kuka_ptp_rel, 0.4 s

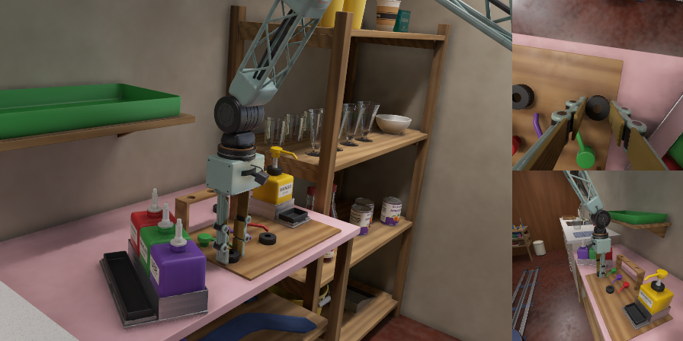R joints 2 57 92 0 31 -2, 878 -31 36, 0 0 -100, 0 100 0, 45. Torso joints 206. Base. Camera 158 827 580, 58 -76 -29, -78 -62 7

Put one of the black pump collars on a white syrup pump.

PTP_REL {A1 0.00, A2 -0.65, A3 0.21, A4 0.01, A5 0.40, A6 -0.01}
GRIP(35.3)
